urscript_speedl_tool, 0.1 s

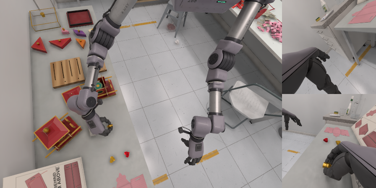R -100 733 140, 44 88 17, 24 6 -97, 15, tips 15 31 124, 22 60 125, 5 63 125, -11 40 60, -27 38 55. L 328 755 16, 0 100 0, -10 0 100, 96, tips 15 12 123, 26 -105 124, 5 -106 125, -16 -106 122, -40 -102 103. Base. Camera 1570, 9 90 42, 99 -10 0

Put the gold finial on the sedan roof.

speedl(in_tool([-0.028, -0.083, -0.079, 0.32, -0.28, 0.60]), a=5) # right
rq_move(255) # right
set_thumb([-0.001, 0.020, -0.010]) # right
set_index([0.000, 0.000, 0.000]) # right
set_middle([0.000, -0.009, -0.002]) # right
set_ring([0.000, 0.000, 0.000]) # right
set_little([0.000, 0.000, -0.011]) # right
speedl(in_tool([0.000, 0.000, 0.000, 0.00, 0.00, 0.00]), a=5) # left
rq_move(0) # left
set_thumb([0.000, 0.000, 0.000]) # left
set_index([0.000, 0.000, 0.000]) # left
set_middle([0.000, 0.000, 0.000]) # left
set_ring([0.000, 0.000, 0.000]) # left
set_little([0.000, 0.000, 0.000]) # left
set_base([0.000, 0.000, 0.00])
